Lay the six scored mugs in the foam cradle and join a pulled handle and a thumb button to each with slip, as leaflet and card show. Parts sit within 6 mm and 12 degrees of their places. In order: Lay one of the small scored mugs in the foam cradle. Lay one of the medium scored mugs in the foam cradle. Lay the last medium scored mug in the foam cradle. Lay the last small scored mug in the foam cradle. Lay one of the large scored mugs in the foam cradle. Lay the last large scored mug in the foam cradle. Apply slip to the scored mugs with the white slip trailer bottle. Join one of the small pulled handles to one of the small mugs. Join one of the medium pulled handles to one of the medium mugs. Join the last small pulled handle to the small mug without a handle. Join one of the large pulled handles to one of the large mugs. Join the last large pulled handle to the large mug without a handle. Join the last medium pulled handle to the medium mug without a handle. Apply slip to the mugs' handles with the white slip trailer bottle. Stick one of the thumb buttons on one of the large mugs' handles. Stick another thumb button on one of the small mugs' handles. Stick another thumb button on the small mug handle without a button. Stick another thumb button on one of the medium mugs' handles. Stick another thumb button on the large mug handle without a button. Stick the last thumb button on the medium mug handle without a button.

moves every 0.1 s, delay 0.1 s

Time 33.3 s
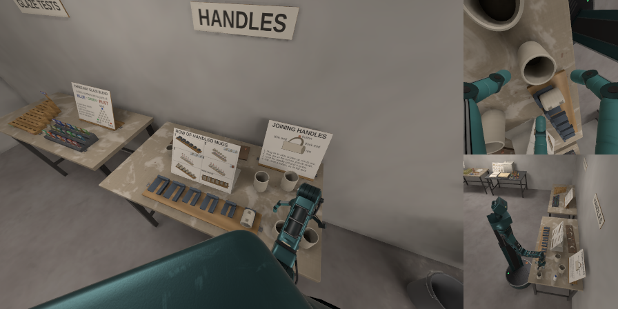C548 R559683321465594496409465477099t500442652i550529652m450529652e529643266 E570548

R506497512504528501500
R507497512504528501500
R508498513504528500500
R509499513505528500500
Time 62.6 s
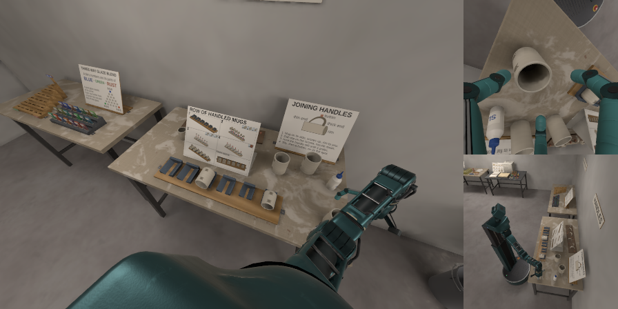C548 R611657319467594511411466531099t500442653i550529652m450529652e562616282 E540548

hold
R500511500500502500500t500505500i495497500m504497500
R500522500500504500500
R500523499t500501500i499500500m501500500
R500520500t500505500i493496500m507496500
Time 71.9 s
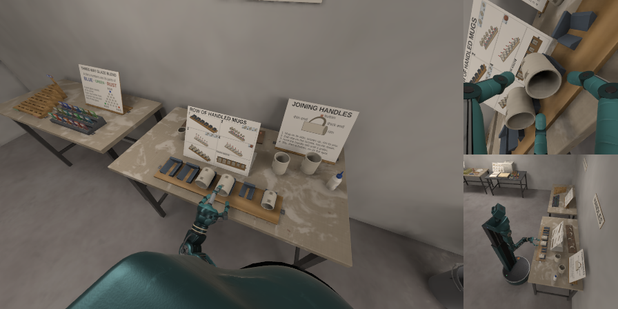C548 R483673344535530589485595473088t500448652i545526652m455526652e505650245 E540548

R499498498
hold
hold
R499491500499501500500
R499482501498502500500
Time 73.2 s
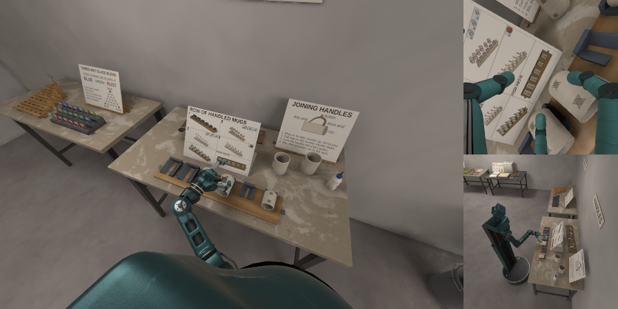C548 R488655366549555567474583451088t500448652i545526652m455526652e492646264 E540548

R508489526490502504500
R507490520492501503500
R504494512496500502500
hold
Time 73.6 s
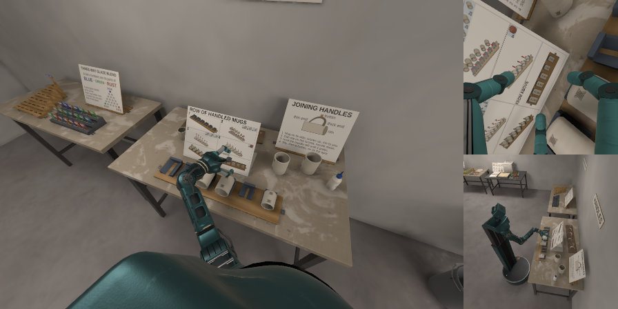C548 R492651378548567556468573440088t500448652i545526652m455526652e488640278 E540548

hold
R500500499500500500500
hold
hold
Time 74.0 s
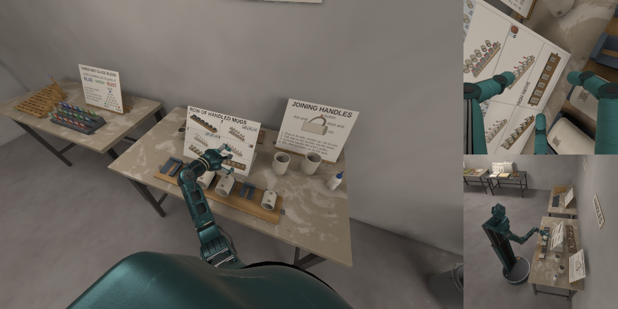C548 R492650379547568556467572439088t500448652i545526652m455526652e488639279 E540548

B500500504
B501500512
B501500522
R499500500 B502500530
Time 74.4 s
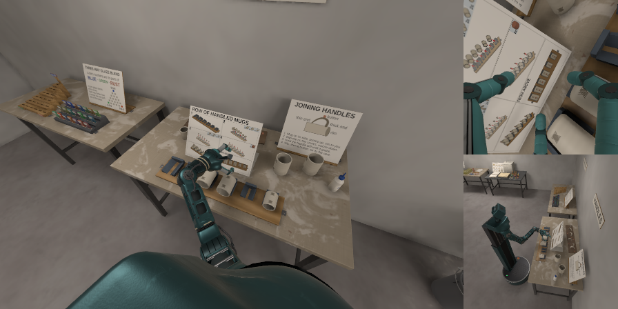C548 R492650379547568556467572439088t500448652i545526652m455526652e488639279 E540548

B502500537
B503500545
B503500552
B503500558
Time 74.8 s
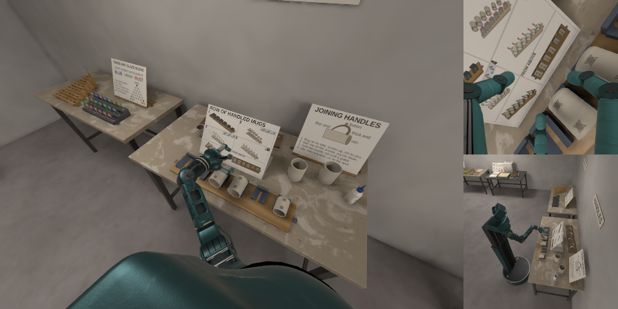C548 R492650379547568556467572439088t500448652i545526652m455526652e489639279 E540548

R499500500 B504500564
B504500569
B504500573
B505500577
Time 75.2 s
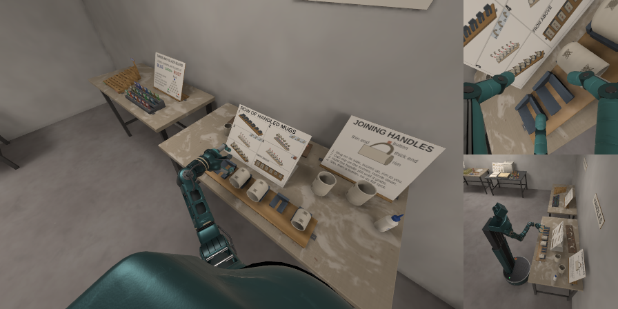C548 R491650379547568556467572439088t500448652i545526652m455526652e489639279 E540548

B505500579
B505500580
B505500582
B505500583
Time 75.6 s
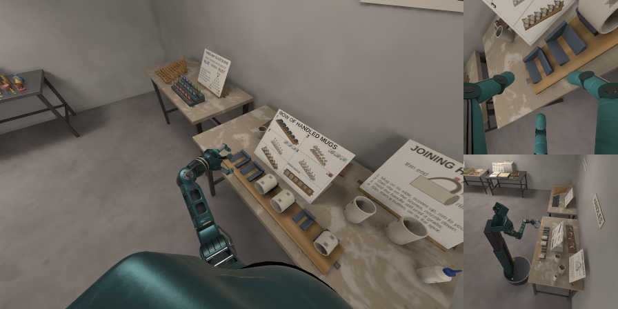C548 R491650379547568556467572439088t500448652i545526652m455526652e489639279 E540548

B504500581
B504500578
B505500575
B505500572
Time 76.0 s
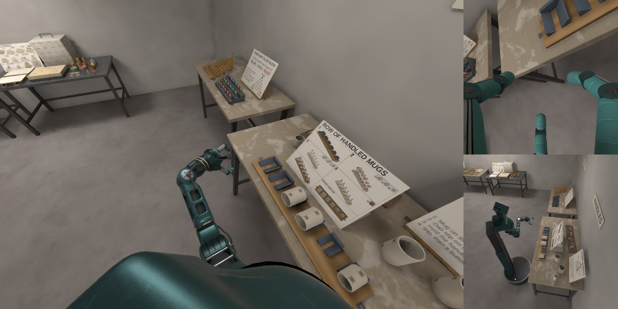C548 R491650379547568556467572439088t500448652i545526652m455526652e489639279 E540548

B504500567
B504500561
B504500556
B503500549
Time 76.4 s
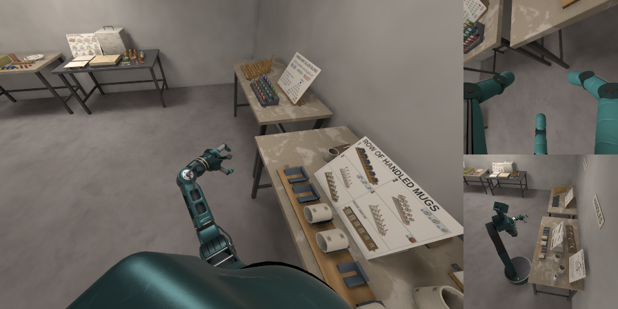C548 R491650379547568556467572439088t500448652i545526652m455526652e489639279 E540548

B502500541
B502500533
R501499500 B502500525
B501500517
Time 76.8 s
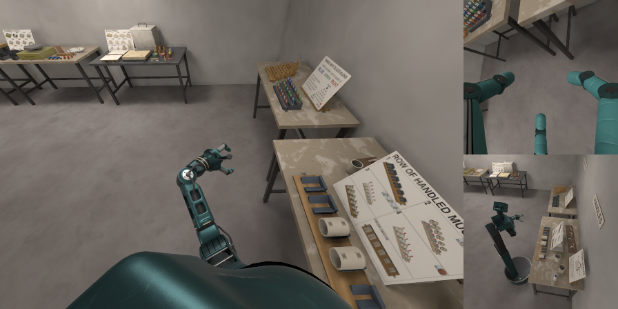C548 R491650379547568556467572439088t500448652i545526652m455526652e488639279 E540548

R502500500 B500500509
B503500499
B511500489
B522500479
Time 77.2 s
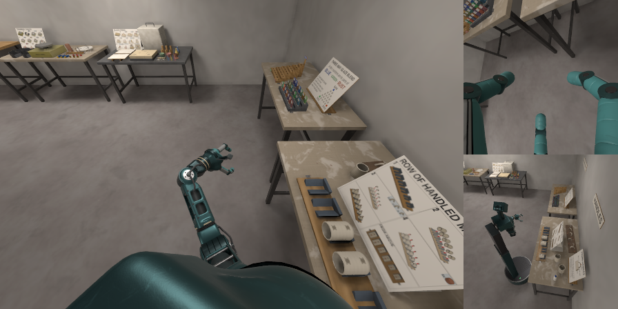C548 R492650379547568556467573439088t500448652i545526652m455526652e488639280 E540548

B533499470
R504502503 B542499461
R504502503 B549498455
B556498448
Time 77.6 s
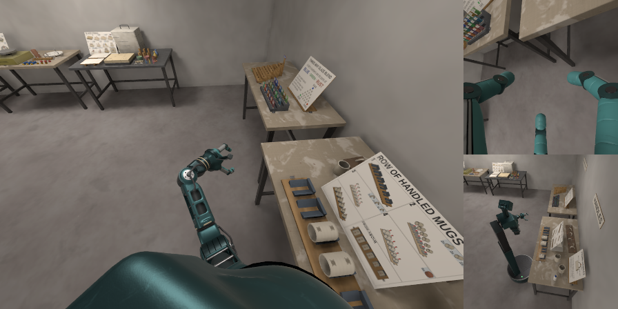C548 R492650379547568556467572439088t500448652i545526652m455526652e486639277 E540548

B561497443
R502500500 B564497439
B566496437
B566496438
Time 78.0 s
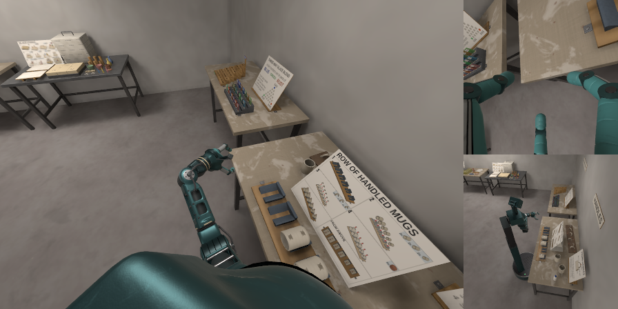C548 R492650379547568556467572439088t500448652i545526652m455526652e485639276 E540548

B563497442
B559497447
B552497450
B545498457
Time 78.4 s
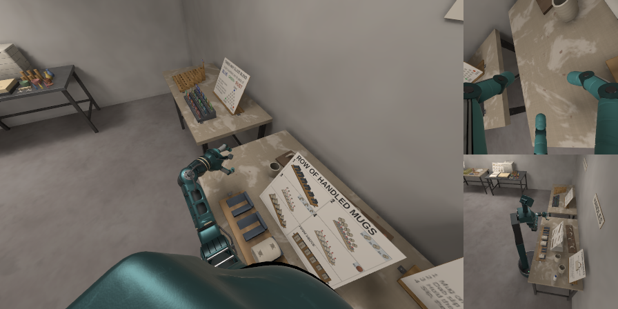C548 R492651379547569556467572439088t500448652i545526652m455526652e485639276 E540548

B536498468
R498498498 B527499476
B517499486
R496498498 B506499495
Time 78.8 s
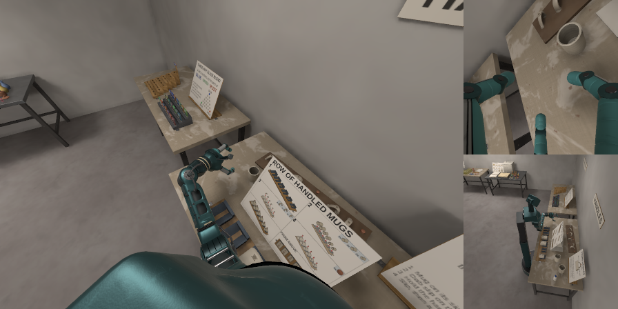C549 R492651379547569556467572439088t500448652i545526652m455526652e487639278 E540548

hold
hold
R500500499
hold
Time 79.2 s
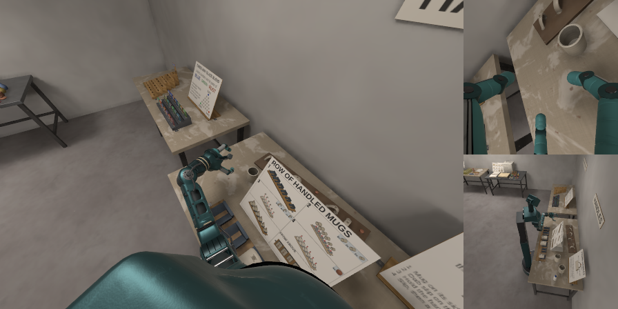C548 R492650379547568556467572439088t500448652i545526652m455526652e489639280 E540548

R502501501
hold
hold
R500500500499500500500 B500500500
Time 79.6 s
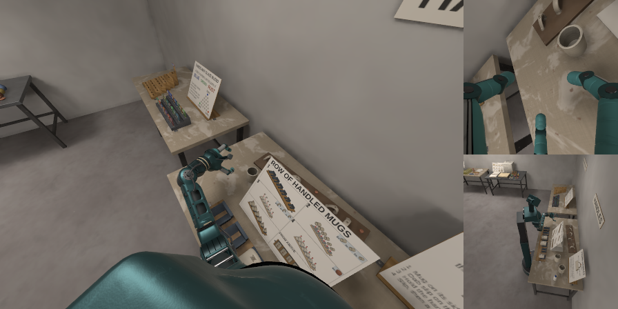C548 R492650379547568556467572439088t500448652i545526652m455526652e488639279 E540548

R505502503496501502500
R510504507492501505500
R515507510486502508500
R520508511482502510500
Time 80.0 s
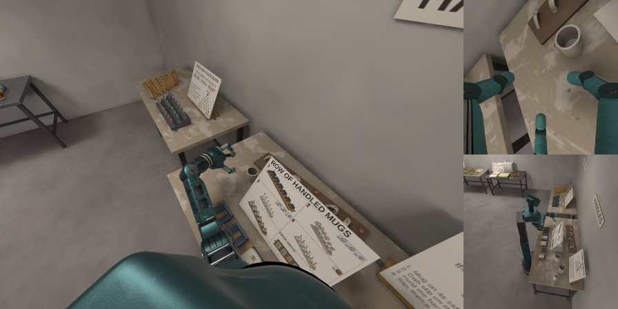C548 R495652381544575549463565433088t500448652i545526652m455526652e489638282 E540548

R524508512479501512500
R527508512477500514500
R529507509477499515500
R531507506477498516500
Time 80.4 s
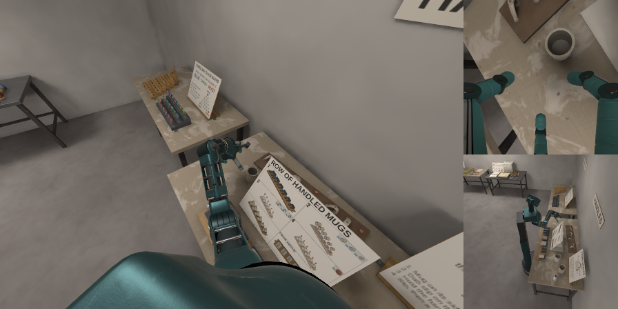C548 R505656385528594520453532418088t500448652i545526652m455526652e493630296 E540548

R531506503478498516500
R530502500480497516500
R527499497482497515500
R524497495485497514500
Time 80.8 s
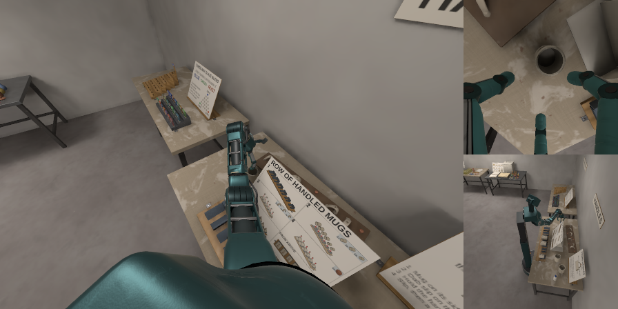C548 R518659385505599488453492412088t500448652i545526652m455526652e505617311 E540548

R521497494488497513500
R517500493490498511500
R511506495494499507500
R506509497497500504500
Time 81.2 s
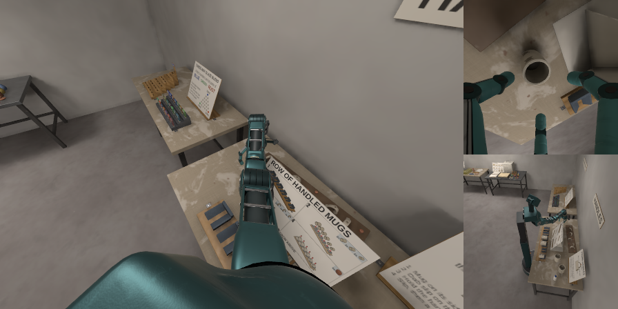C548 R525658382488595470460468414088t500448652i545526652m455526652e516604318 E540548

R502507498
hold
hold
hold
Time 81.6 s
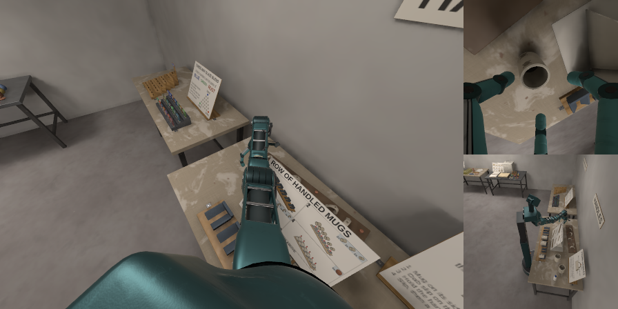C548 R526661381486594469461466415088t500448652i545526652m455526652e518603319 E540548

R500503499500505500500t500505500i496497500m504497500
R500507498500510500500
R501509497500511500500t500505500i496497500m504497500
R501509498500512500500i497498500m503498500
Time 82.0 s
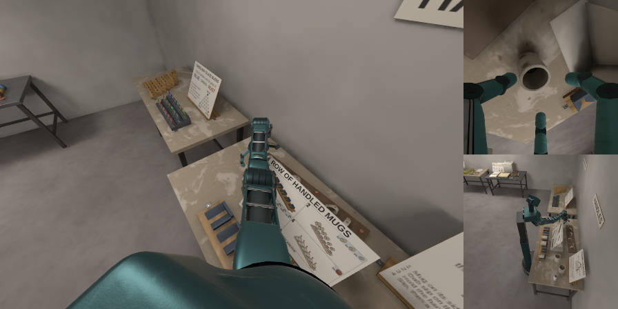C548 R526663380483594470453466419080t500452652i542524652m458524652e518604318 E540548

R501509499500512500500t500508499i490494499m510494499
R500510499500511500500t500501500i498499500m502499500
R500514499500507500500i501500501
R500516500i504502501m496502501
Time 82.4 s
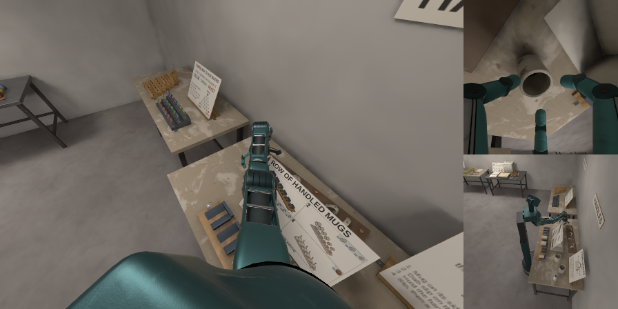C548 R526667380478594474440466428069t500457652i537521652m463521652e518605317 E540548

R500515500
R500512500
R500508500
R500504501
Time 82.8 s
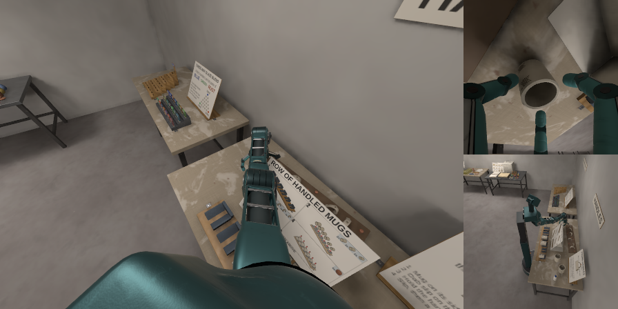C548 R526673380478594474439466428074t500455652i539523653m460523653e518604318 E540548

hold
R500500500
hold
hold
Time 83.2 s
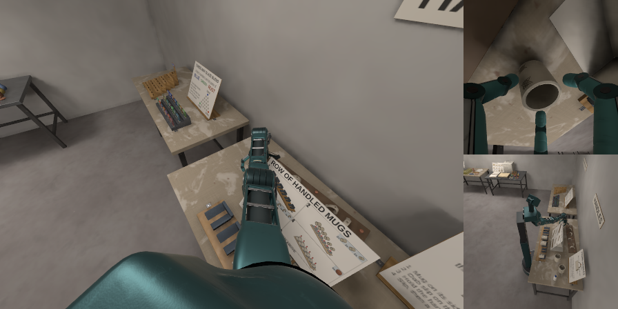C548 R526674380478594474439466428075t500455652i540523653m460523653e518604318 E540548

Rt500502500i497499500m503499500
Rt500505500i496497500m504497500
hold
Rt500504500i496497500m505497500
Rt500504500i495497500m505497500
Rt500504500m505497500
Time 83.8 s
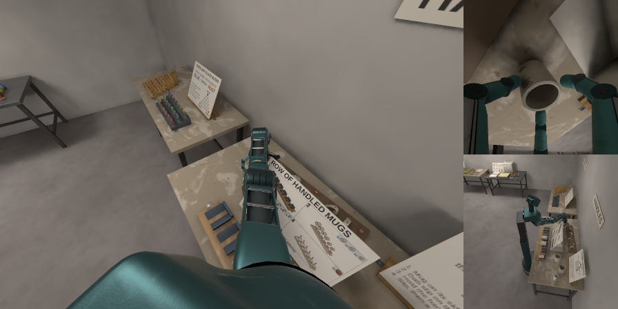C548 R526674380478594474439466428065t500459652i536521653m465520653e518604318 E540548

Rt500499500i495497500m505497500
Rt500501500i499499500m501499500
Rt500506499i493496498m507496498
Rt500511498i487493496m512493496
Rt500514496i483490494m516491494
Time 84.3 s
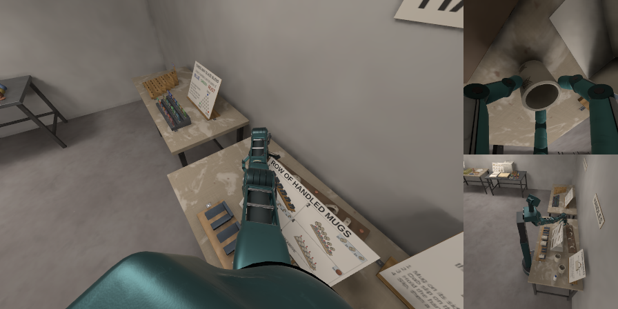C548 R526674380478594474439466428059t500461652i532519653m468518653e518604318 E540548

hold
Rt500512497
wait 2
R500489500
R501476502501500500500
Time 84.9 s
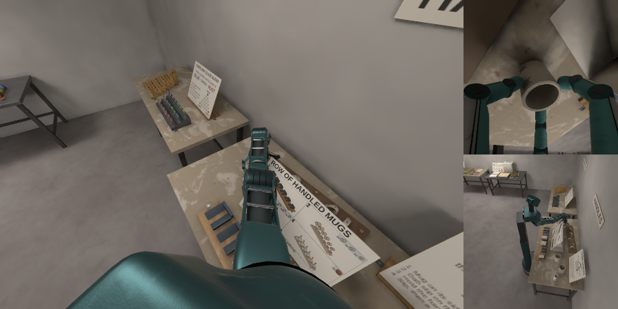C548 R526674380478594474439466428057t500462652i532518652m469518652e518604318 E540548

R503465507503500499500
R507460513506501498500
R514463525511502497500
R521472533514503496500
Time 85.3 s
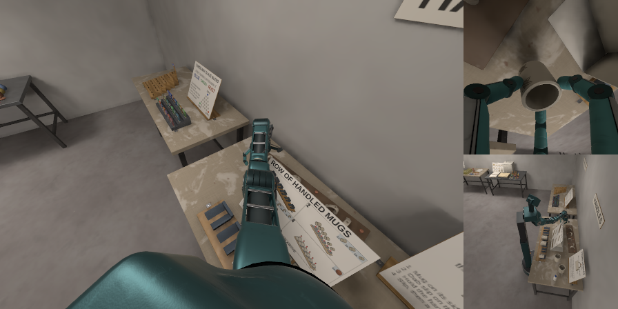C548 R528660384480596479438471427057t500462652i532518652m469518652e519605318 E540548

R526481533515503496500
R526488528514503496500
R523492522512502497500
R518493517509501498500
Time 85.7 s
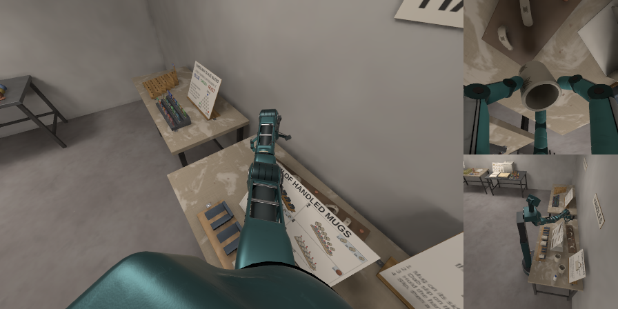C548 R538652398485599501434490426057t500462652i532518652m469518652e522599320 E540548

R510495509505501499500
R503498503
hold
hold
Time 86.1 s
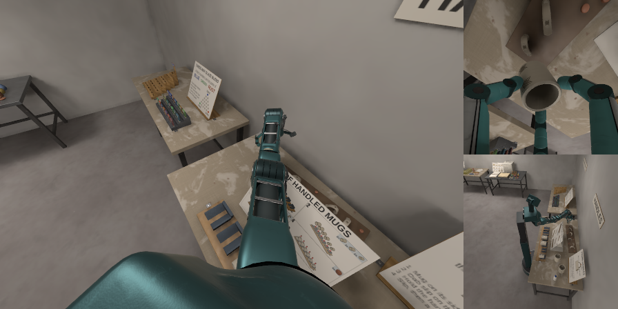C548 R543650403487599509433498426057t500462652i532518652m469518652e524597320 E540548

hold
B495500502
B487500505
B479500508
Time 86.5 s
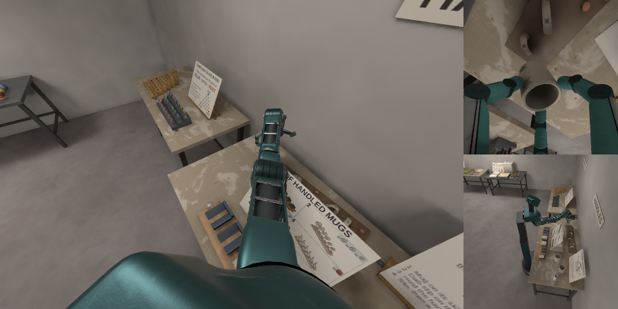C549 R543650402486599509433497426057t500462652i532518652m469518652e524597320 E540548

R498497497501500499500 B470500511
B462500514
R498498498 B454499517
Ri485490495 B448499521
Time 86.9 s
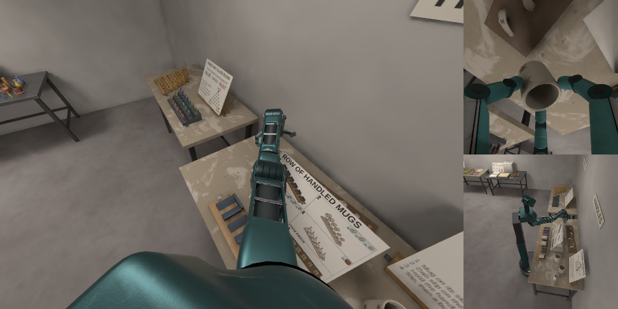C548 R543650403487599509433498426057t500462652i532518652m469518652e526597321 E540548

Ri485490495 B443499522
Ri485490495 B438499523
Ri485490494 B435499525
Ri485490494 B433498527
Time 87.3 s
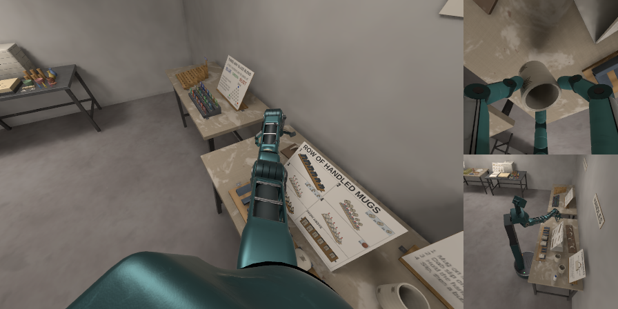C548 R543650403487599509433498426057t500462652i532518652m469518652e527597322 E540548

Ri485490495 B432498528
R499499500i485490495 B431498526
Ri485490495 B433498525
Ri485490495 B436498525
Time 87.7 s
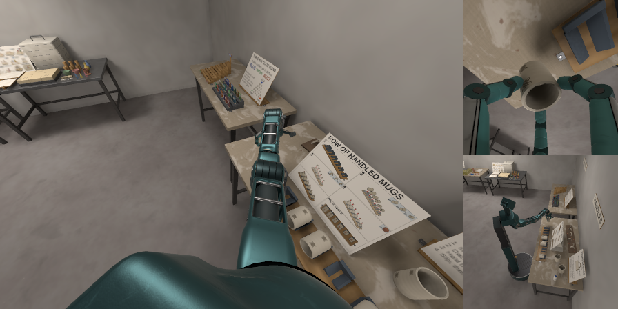C548 R543650403487599509433498426057t500462652i532518652m469518652e528597322 E540548

Ri485490495 B439499523
R502500500i485490495 B444499520
Ri485490495 B449499520
Ri485490495m514491495 B456499517
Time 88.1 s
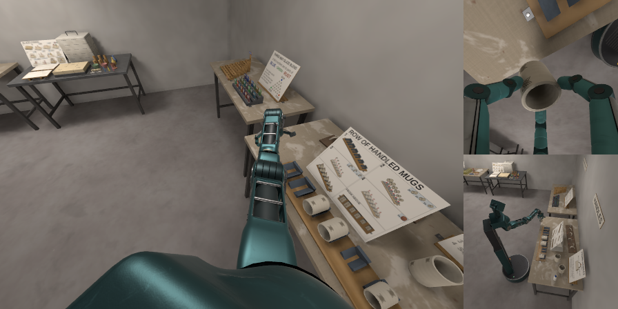C548 R543650403487599510433499426057t500462652i532518652m469518652e527597322 E540548

Ri486490495 B464499514
R502501501i486490495 B472500510
Ri486490495 B481500506
Ri486489495m514491495 B490500504
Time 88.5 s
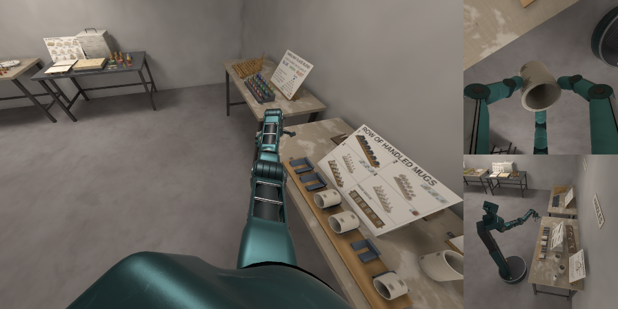C548 R544650403488599510433499426057t500462652i532518652m469518652e526597321 E540548

Ri486489495m514491495
Ri486489495m514491495
Ri486489495m514491495
Ri486489495m514491495
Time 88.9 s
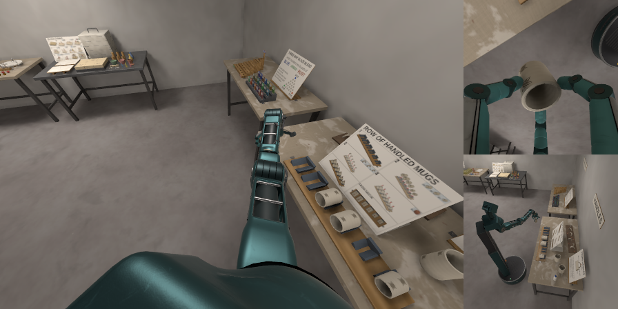C548 R543650403487599509433498426057t500462652i532518652m469518652e524597320 E540548

Ri486489495m514491495
Ri486489495m514491495
Ri486489495m514491495
Ri486489495m514491495
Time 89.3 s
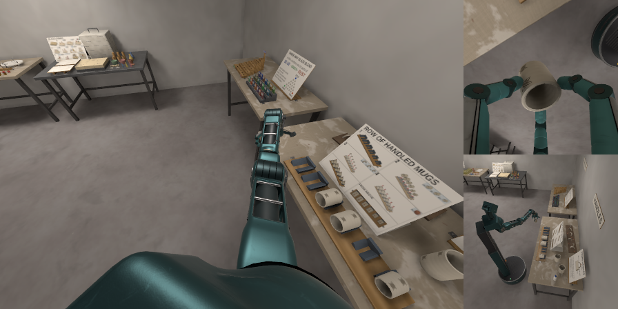C548 R543650403487599510433498426057t500462652i532518652m469518652e525597320 E540548

Ri486489495m514491495
Ri486489495m514491495
Ri486489495m514491495 E494500
Ri486489495m514491495 E473500
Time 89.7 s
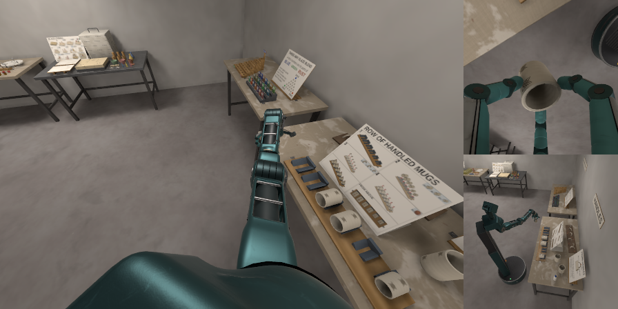C548 R543650403487599509433498426057t500462652i532518652m469518652e524597320 E540548

Ri486489495m514491495 E442500
Ri486489495m514491495 E408500
Ri486489495m514491495 E381500
Ri486489495m514491495 E366500
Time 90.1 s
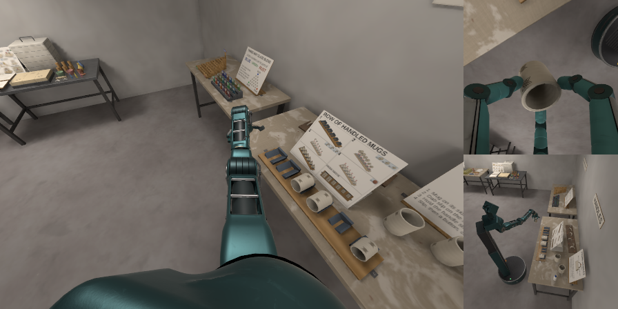C548 R497650409485599506455498411057t500462652i532518652m469518652e500597324 E525548

Ri486489495m514491495 E366500
Ri486489495m514491495 E380500
Ri486489495m514491495 E407500
Ri486489495m514491495 E443500
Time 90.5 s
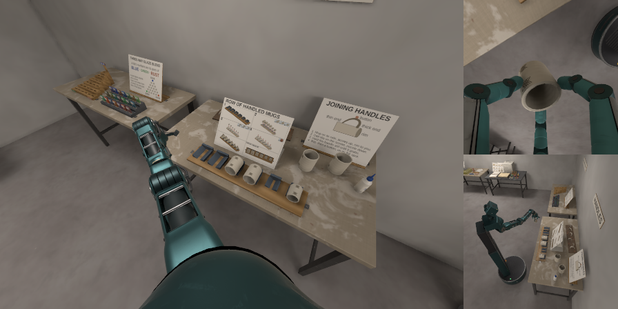C548 R404650380484599497510498400057t500462652i532518652m469518652e452597311 E492548

Ri486489495m514491495
Ri486489495m514491495
Rt500512496i486489495m514491495
Ri486489495m514491495
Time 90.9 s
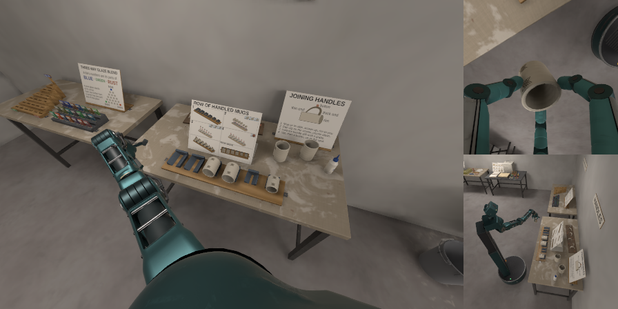C548 R384650366485599495524498403057t500462652i532518652m469518652e442597303 E484548

Ri486489495m514491495
Ri486489495m514491495
R501499500t500512497i486489495m514491495
R507501504504502499500i486489495m514491495
R514503509508505498500i486489495m514491495
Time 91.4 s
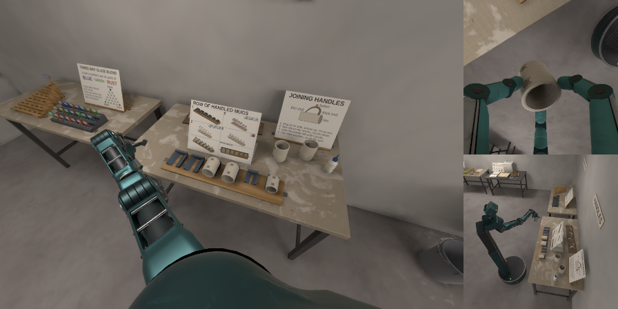C548 R384650365485599495524498403057t500462652i532518652m469518652e442597303 E484548

R523506513513509497500i486489495m514491495
R531508515517512496500i486489495m514491495
R539511515520513496500i486489495m514491495
R545511515523514496500i486488495m514491495
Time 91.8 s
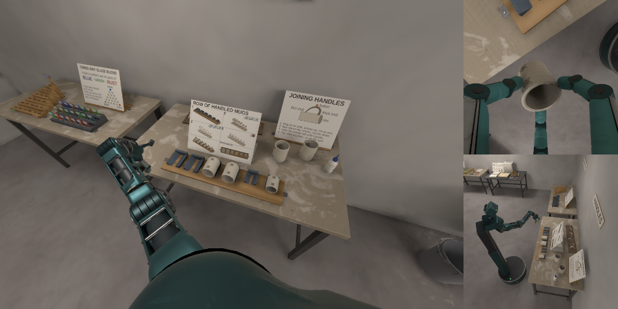C548 R394653371490598515512516402057t500462652i532518652m469518652e446610298 E484548

R551510513525514497500i486488495m514491495
R554508510525512497500i486488495m514491495
R557506507526510496500i486488495m514491495
R558503504526508496500i487488495m514491495
